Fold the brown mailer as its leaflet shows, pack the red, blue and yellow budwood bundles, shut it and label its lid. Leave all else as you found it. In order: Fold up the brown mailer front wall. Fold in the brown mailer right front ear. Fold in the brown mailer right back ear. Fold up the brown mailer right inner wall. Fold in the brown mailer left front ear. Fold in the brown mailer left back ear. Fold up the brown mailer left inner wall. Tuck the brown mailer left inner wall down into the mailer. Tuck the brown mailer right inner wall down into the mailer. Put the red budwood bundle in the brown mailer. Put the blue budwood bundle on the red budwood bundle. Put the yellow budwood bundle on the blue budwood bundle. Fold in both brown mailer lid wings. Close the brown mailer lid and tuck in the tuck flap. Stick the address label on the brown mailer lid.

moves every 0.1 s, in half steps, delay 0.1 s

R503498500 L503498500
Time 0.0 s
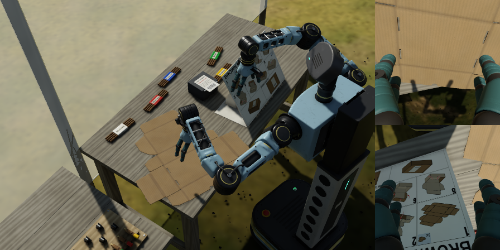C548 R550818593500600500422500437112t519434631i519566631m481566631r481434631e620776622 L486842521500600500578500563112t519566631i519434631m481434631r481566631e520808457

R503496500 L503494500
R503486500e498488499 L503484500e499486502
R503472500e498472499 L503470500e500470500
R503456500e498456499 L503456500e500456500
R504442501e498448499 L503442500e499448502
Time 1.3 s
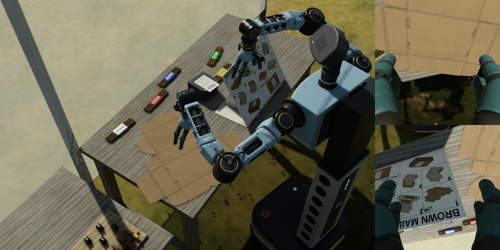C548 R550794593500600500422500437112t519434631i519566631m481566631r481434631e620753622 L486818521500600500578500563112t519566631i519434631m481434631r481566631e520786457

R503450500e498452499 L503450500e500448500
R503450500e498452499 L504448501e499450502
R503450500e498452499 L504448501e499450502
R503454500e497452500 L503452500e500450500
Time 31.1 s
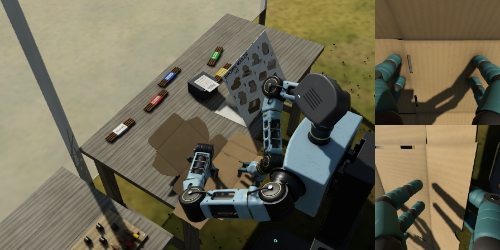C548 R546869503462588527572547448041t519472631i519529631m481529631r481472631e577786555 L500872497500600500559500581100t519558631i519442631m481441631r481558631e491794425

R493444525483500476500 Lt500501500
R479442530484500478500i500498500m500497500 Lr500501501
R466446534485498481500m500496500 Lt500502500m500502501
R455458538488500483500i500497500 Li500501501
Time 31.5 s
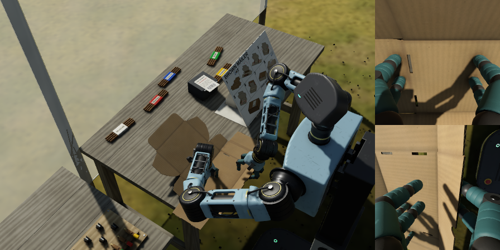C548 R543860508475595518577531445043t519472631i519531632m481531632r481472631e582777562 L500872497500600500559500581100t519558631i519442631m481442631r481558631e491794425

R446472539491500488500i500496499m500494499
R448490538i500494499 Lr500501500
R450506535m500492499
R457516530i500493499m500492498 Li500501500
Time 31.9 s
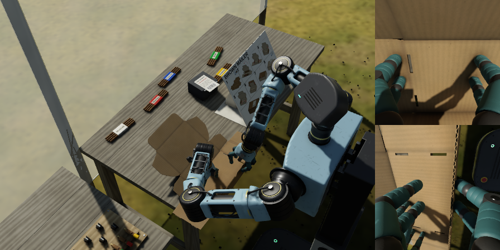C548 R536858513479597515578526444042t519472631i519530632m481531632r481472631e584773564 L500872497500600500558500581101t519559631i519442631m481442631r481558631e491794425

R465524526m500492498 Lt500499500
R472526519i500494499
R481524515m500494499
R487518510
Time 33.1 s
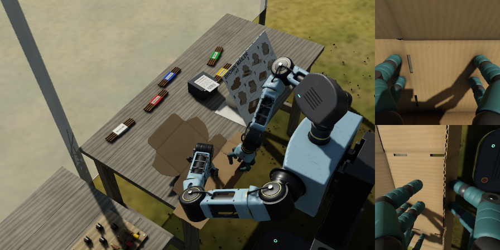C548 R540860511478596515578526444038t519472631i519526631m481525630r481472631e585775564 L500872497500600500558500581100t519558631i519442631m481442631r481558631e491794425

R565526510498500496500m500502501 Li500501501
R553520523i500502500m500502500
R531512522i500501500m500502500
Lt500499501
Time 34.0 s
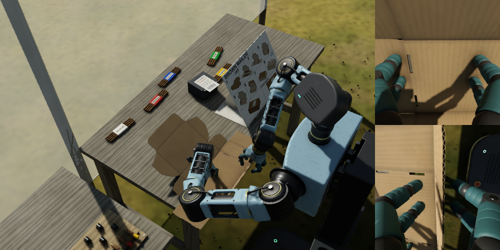C548 R550864514480597514579525444040t519472631i519528631m481528631r481472631e591777567 L500872497500600500558500581100t518558631i519442631m481442631r481558631e491794425

hold
R498500499 Lt499498500
Lm500503501
hold
Lt500498500
Li500502501
hold
R502502504498500499500
R515502529493498499500 Lm500504501
R530504556484496501500
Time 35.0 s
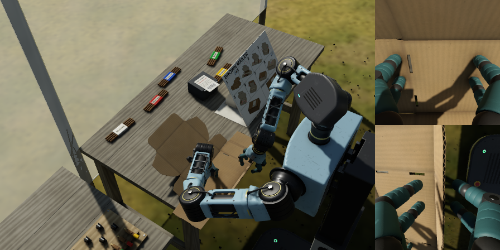C548 R551864516480597512579523443040t519472631i519528631m481528631r481472631e593776568 L500872497500600500558500581100t518558631i519442631m481442631r481558631e491794425

R542504576479496501500e631478544
R549506581479496501500e654492534 Le500502503
R549504581479496501500e662500520 Lt500499501
R543504579480496502500e650506503
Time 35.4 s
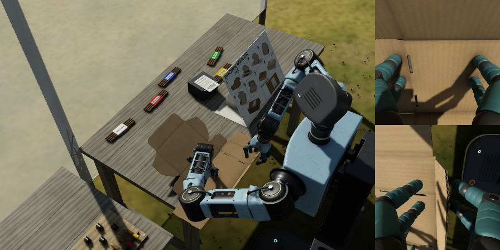C548 R559865530479598498581516443040t519472631i519528631m481528631r481472631e618774574 L500872497500600500558500581100t518558631i519442631m481442631r481558631e491793425

R521502557488496506500 Lr500500501
R497498533
R470492525494498501500
R452486526489500494500
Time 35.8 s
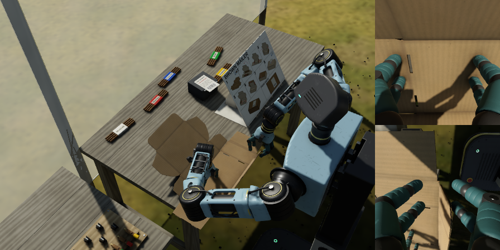C548 R560864536477597493581515444040t519472631i519528631m481528631r481472631e629774573 L500872497500600501558500581100t518558631i519442631m481442631r481558631e491793425

R442484523483500492500 Lt501499500m500504502
R438482515482500491500
R436484501481500492500
R437484486481500492500
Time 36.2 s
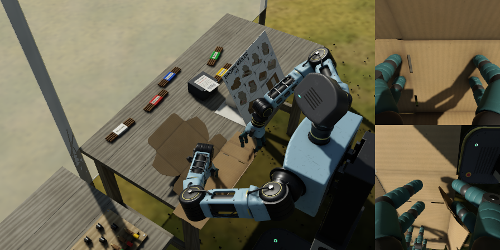C548 R548862539483597482582504443040t519472631i519528631m481530631r481472631e621773574 L500872497500600500558500581100t519558631i519442631m481441631r481558631e491793425

R442488473484500498500 Lr500500499
R449490461486500502500m500497499 Lm500505501
R459494455488500506500 Lt499500500
R467498454491500505500
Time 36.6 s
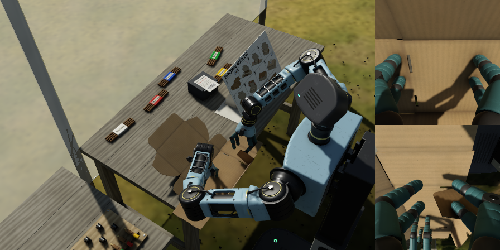C548 R540860532482595474582499443040t519472631i519528631m481528631r481472631e613774574 L500872497499600500558500581100t519558631i519442631m481441631r481558630e491793425

R477502454492500507500 Lr500500501
R483506456494500505500
R492508461495500504500e482504496 Lt500500501
R499508466495500504500
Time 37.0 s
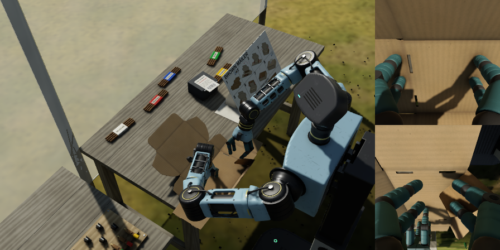C548 R537861526480593470582500443040t519472631i519528631m481527630r481472631e609775573 L500872497499600500558500581100t518558631i519442631m481442631r481558631e491793425

R500506477
Rm500501501
Lt500499500
Lm500505502
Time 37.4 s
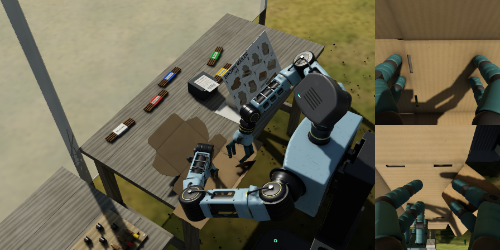C548 R537861523479593469582500443040t519472631i519528631m481527631r481472631e608776573 L500872497499600500558500581100t518558631i519442631m481442631r481558631e491793425

Rm500502501
hold
R507494521504500498500m500502500
R517480559511500493500
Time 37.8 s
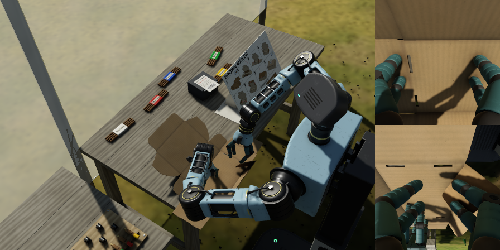C548 R538861524479593470582500443040t519472631i519528631m481527631r481472631e609775573 L500872497500600500558500581100t518558631i519442631m481442631r481558631e491793425

R520470594520500488500
R516466613526500482500 Lr500499501
R505468621533500477500
R492472621535500474500e471466498 Lr500499500
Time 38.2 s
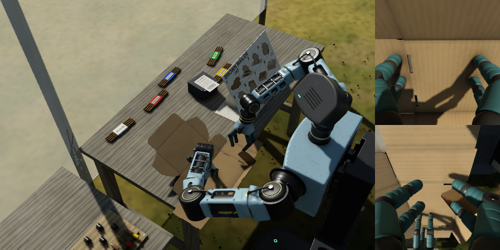C548 R541856542487598482582500443040t519472631i519528631m481529631r481472631e614771574 L500872497500600500558500581100t518558631i519442631m481442631r481558631e491793425

R470482616535500471500m500499500
R442496607531500471500
R416510592528498471500
R397520577522498472500 Lm500506501
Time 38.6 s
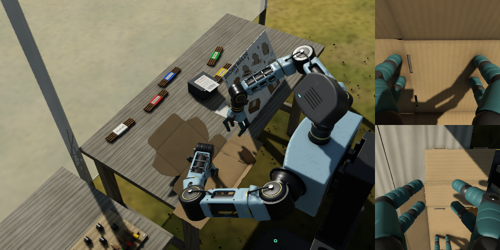C548 R532855563507600501582495443040t519472631i519528631m481528631r481472631e600768571 L500872497500600500558500581100t518558631i519442631m481441631r481558631e491793425

R406542556517498478500
R431574533511500486500 Lr500499501
R462582516508500493500e432554447
R484556508
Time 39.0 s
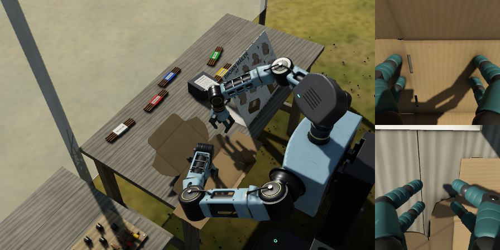C548 R522865570516598506581490443040t519472631i519528631m481528631r481472631e581777561 L500872497499600500559500581100t518559631i519442631m481442631r481559631e491793425

R499528484498500503500 Lr500498501
R511514450485502506500
R516510437477502507500
R512506451478502508500 Lt501498500
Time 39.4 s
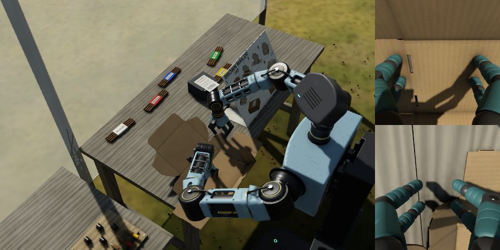C548 R523869562513599498581488443040t519472631i519528631m481528631r481472631e583779562 L500872497499600500559500581100t518558631i519442631m481442631r481559631e491793425

R512494471483502509500 Lm500506502
R515478481485502509500
R520464480489502511500 Lr500498501
R521460473489502517500 Lm500506502
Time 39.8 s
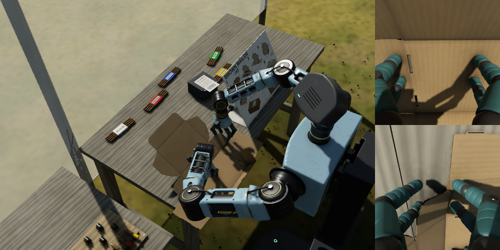C548 R526865558506599490581489443040t519472631i519528631m481528631r481471631e589777566 L500872497500600500559500581100t519558631i519442631m481442631r481558631e491793425

R515462464490500523500 Lt500499501r500498501
R510468455492500527500e556478526
R501476447492500529500r500501499e548484520
R491484443493500532500e537492514 Lr500498501
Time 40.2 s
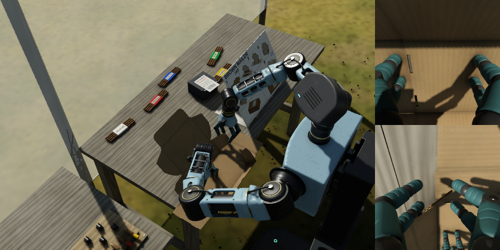C548 R527860552492599487582499443040t519472631i519528631m481528631r481471631e599774571 L500872497500600500559500581100t519558631i519442631m481442631r481558631e491793425

R481492442491500531500r500501499 Lt499499500
R473498446489498527500
R467502449488496521500r500502500 Lt499500500m500507502
R464510455489496514500r500503500 Lr500498501
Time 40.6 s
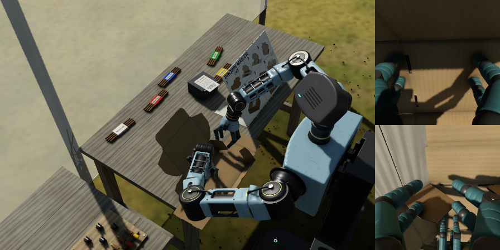C548 R523859543476595481581509442040t519472631i519528631m481529631r481471631e602775571 L500872497500600500558500581100t519557631i519441631m481441631r481558631e491793425

R467516464490498510500
R473520476491498508500 Li500503501
R479516484492498507500 Lr500497501
hold
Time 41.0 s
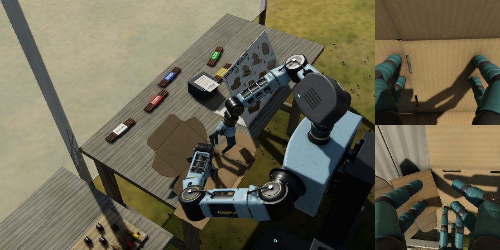C548 R518862538471593476581510443040t519472631i519528631m481528631r481473631e599778570 L500872497500600500558500581100t519558631i519442631m481441631r481559631e491793425

R495504496 Lm500508502
hold
hold
Rr500499501
R504498505500500497500 Lr500496501
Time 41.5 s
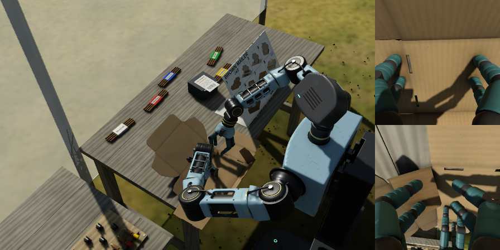C548 R517862537470592475581511443040t519472631i519528631m481528631r481473631e599779570 L500872497500600500558500581100t519558631i519442631m481442631r481559631e491793425

R524484531503500487500
R547468560507502475500r500499500e521468512
R566462569505512471500e536464515
R573464562501524473500r500499500e551468516 Lt499500500i500503500
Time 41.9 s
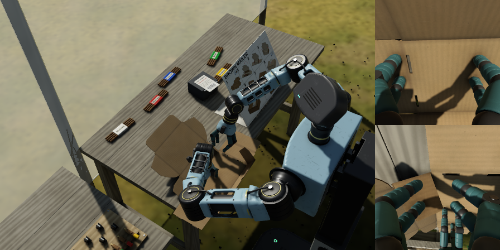C548 R522859544478595477582505442040t519472631i519528631m481528631r481472631e603775572 L500872497500600500558500581100t519558631i519442631m481442631r481559631e491793425

R574474545493534479500e559476515
R569482531488538486500e566484513
R566488523487542490500
R562488518486542492500 Lr500495501
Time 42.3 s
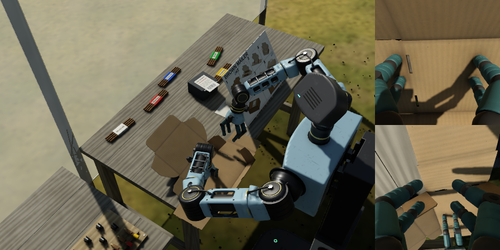C548 R536855552484596476566493425040t519472631i519528631m481528631r481472631e615771574 L500872497500600500558500581099t518558631i519443631m481442631r481559631e491793425

R561490517486542492500 Lt499500501m500509502
R559494515485542491500 Li500502501
R556500513485542491500
R551504509482540491500
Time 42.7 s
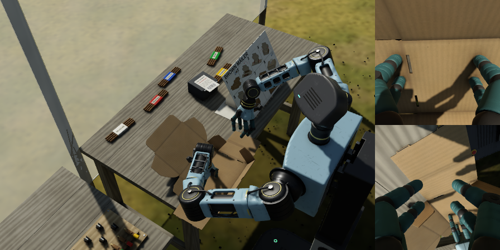C548 R547853554481594473544483412040t519472631i519528631m481528631r481472631e627771574 L500872497499600500558500581099t518558631i519443631m481442631r481558631e491793425

R546510506482540491500
R543514503480540490500
R540520501480540490500 Li500501501
R537524498479538488500
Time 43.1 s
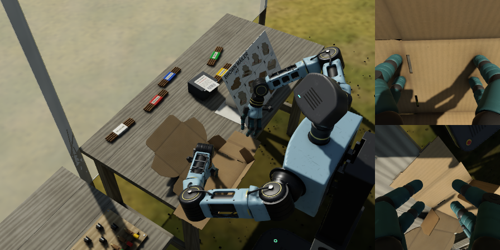C548 R554855555479592467524472407040t519472631i519528631m481528631r481472631e635772573 L500872497499600501558500581099t518558632i519443631m481442631r481558631e491793425

R535526497477538490500
R534528496477538490500 Lt500500499r500496502
R534528496477538490500
R534528496477538490500
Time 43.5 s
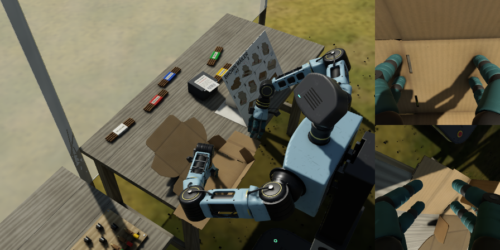C548 R560859554476589460500459409040t519472631i519528631m481528631r481472631e640773571 L500872497499600501558500581099t518558631i519443631m481442631r481558631e491793425

R534528496477536490500
R535528494477538490500 Li500501500
R535528494477538490500
R534528496477538490500
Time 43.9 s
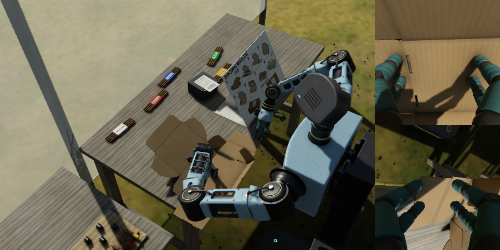C548 R567865553471583453475446420040t519472631i519528631m481528631r481472631e644774570 L500872497500600500558500581099t518558631i519442631m481442631r481558631e491793425

R534528496477538490500 Li500500501
R532526495479536488500 Lt500500501
R524518496485524493500 Lr500497501
R512508497492512497500
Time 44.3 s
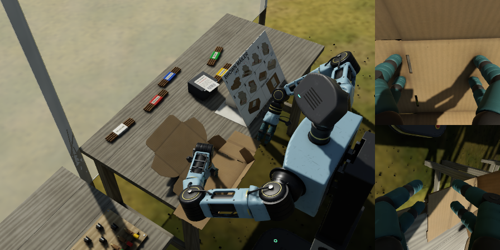C548 R572869553465579450456439434040t519472631i519528631m481528631r481472631e647775568 L500872497500600500558500581100t518558631i519442631m481442631r481557631e491793425

hold
R498500499 Li500501500
hold
hold
hold
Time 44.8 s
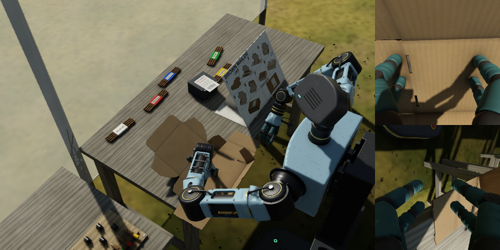C548 R573870553464579450455438436040t519472631i519528631m481528631r481472631e648775568 L500872497500600500558500581100t518558631i519442631m481442631r481558631e491793425

Lr500498501
R498500496
Lt501500499
hold
Li500500499
hold
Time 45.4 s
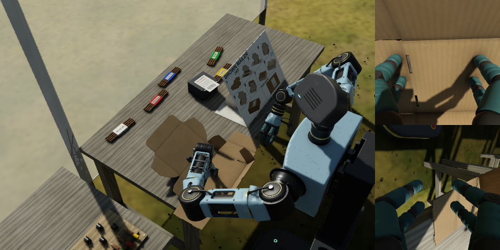C548 R573870552464579450455438436040t519472631i519528631m481528631r481472631e647775568 L500872497500600500558500581100t519558631i519442630m481442631r481558631e491793425

Lm500507501r500498500
Lt499499500
R491508495500498500500 Li500500501
R475522490500496500500e459510514 Lm500507502
R462526478500494500500 Lt500500501
R455516463 Lt500500501
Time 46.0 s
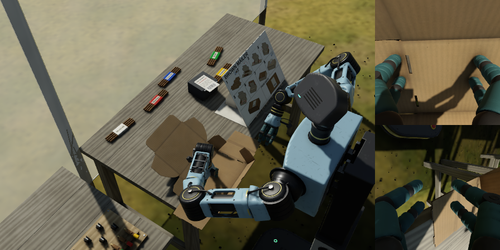C548 R571872551465578449456438435040t519472631i519528631m481528631r481472631e643776570 L500872497500600500558500581100t519558630i519442631m481442631r481557630e491793425

R461492459504498498500 Lr500499502
R473466469505500496500
R474444482509500495500 Lm500507503
R466428489512500491500
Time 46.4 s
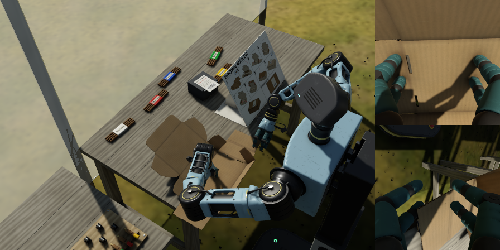C548 R564868546467581451456441433040t519472631i519528631m481528631r481471632e640775571 L500872497500600500558500581100t519558631i519442631m481442631r481558631e491793425

R447416487516500489500r500501499
R432408483520500488500 Lm500507502
R418408472521500486500
R411412458522500484500r500502500e412466518
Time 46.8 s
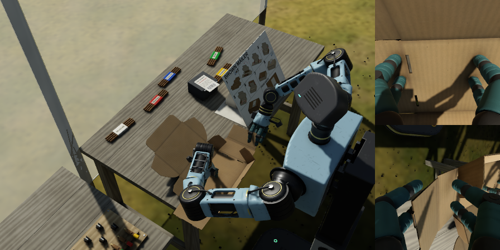C548 R556855544472586458452450428040t519472631i519528631m481528631r481471631e636771572 L500872497500600500558500581100t519558631i519442631m481442632r481557632e491793425

R409424442524500486500r500502500e388462514
R412440427524500486500e372462505 Li500501500r500499500
R419460419523500487500e364464493
R428478416520500488500e367472482 Lr500499500
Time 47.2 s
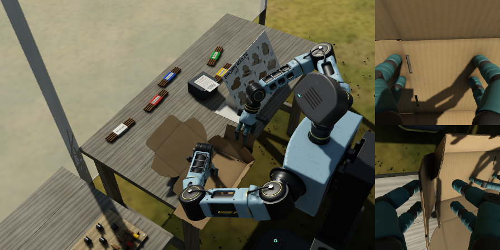C548 R540843534481594471449465422040t519472631i519528631m481528631r481472631e615765574 L500872497500600500558500581100t519558631i519442631m481442631r481558631e491793425

R437492421515500491500 Lm500507501r500499500
R450502428509500495500 Lr500500501
R463506443
R477506464501500498500r500502500
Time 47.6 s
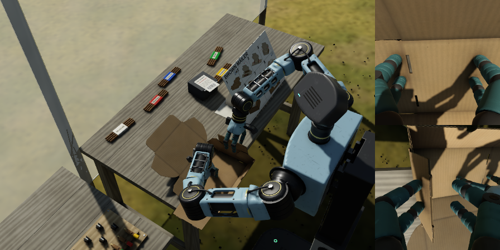C548 R530842521487597479447475419040t519471631i519528631m481528631r481472631e597763570 L500872497500600500558500581100t519559631i519442631m481443631r481558631e491793425

R488504480t500501499 Lm500506502r500499500
hold
R504494511503500500500
R516478541505500496500t500502500 Lt499499500m500506502
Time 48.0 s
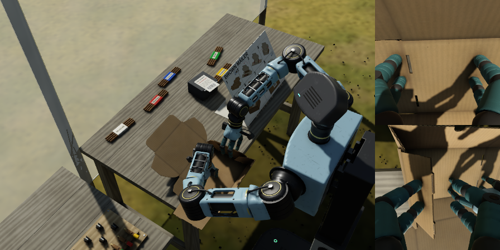C548 R528842519487597480447476419040t519472631i519528631m481528631r481471631e595763569 L500872497500600500558500581100t519558631i519442631m481442631r481558631e491793425

R521458562511500493500 L501508496m500506502
R516438564516500489500r500503499 L501488496i500500501
R500448543519500489500 L501464493500500500500m500505502
R480484510520500488500r500500499e452478478 L499438484500498500500t500499500
